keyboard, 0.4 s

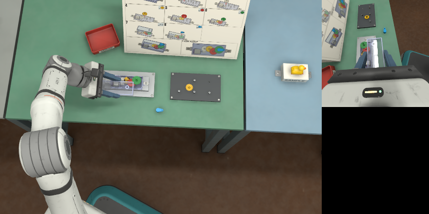R -144 1202 389, 71 70 -3, -4 1 -100, 48. Camera 1291, 1 97 26, 100 -1 0

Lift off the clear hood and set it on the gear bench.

> a30 f49 s43 x10
